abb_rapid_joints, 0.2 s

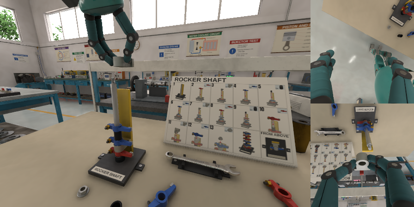R joints 116 13 -69 68 76 -98 0, 505 125 320, 44 -9 -89, 21 98 0, 23, tips 0 -21 145, 12 19 146, -12 20 147. L joints 91 115 -54 126 -58 102 -42, 271 381 344, 0 1 -100, 16 -99 -1, 126, tips 0 75 145, 12 -74 147, -12 -74 147. Torso joints 480. Base. Head 5 15. Camera 201 8 283, 96 8 -26, 9 -100 0
T_ROB_R: MoveAbsJ [116.5,13.0,-69.2,68.2,76.4,-97.9,0.0], vmax, fine, tool0;
T_ROB_R: g_MoveTo 23.4;
T_ROB_R: Set_thumb [0.0,-21.0,144.8];
T_ROB_R: Set_index [11.5,19.2,146.4];
T_ROB_R: Set_middle [-11.5,19.8,146.8];
T_ROB_L: MoveAbsJ [90.5,114.7,-54.3,126.0,-58.3,101.7,-41.9], vmax, fine, tool0;
T_ROB_L: g_MoveTo 126.1;
T_ROB_L: Set_thumb [0.0,75.1,145.4];
T_ROB_L: Set_index [11.5,-74.0,146.6];
T_ROB_L: Set_middle [-11.5,-74.0,146.6];
Set_torso [479.6];
Set_base [0.0,0.0,0.0];
Set_head [4.9,14.9];

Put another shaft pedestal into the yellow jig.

T_ROB_R: MoveAbsJ [117.3,9.2,-69.3,62.5,75.6,-96.6,-1.8], vmax, fine, tool0;
T_ROB_R: g_MoveTo 8.9;
T_ROB_R: Set_thumb [0.0,-0.4,136.5];
T_ROB_R: Set_index [11.5,3.7,140.8];
T_ROB_R: Set_middle [-11.5,1.8,140.5];
T_ROB_L: MoveAbsJ [90.5,114.3,-54.3,126.0,-58.4,101.7,-41.6], vmax, fine, tool0;
